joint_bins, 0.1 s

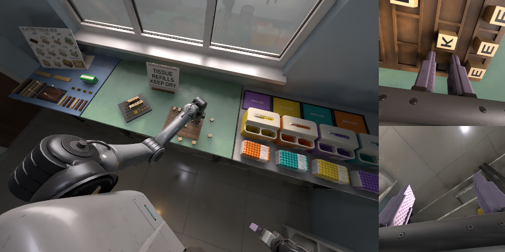R joints 8 71 -40 118 -71 -31 121, 280 -369 887, 0 0 -100, 0 100 0, 94. L joints 18 2 6 72 -9 -90 -59, 533 289 832, 0 0 -100, 88 48 0, 23. Torso joints 542. Base. Head 45 66. Camera 202 42 1652, 29 29 -91, 71 -71 0

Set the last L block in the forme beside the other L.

128 128 128 128 128 128 128 255 128 127 129 135 127 122 128 0 128 128 128 128 128 128
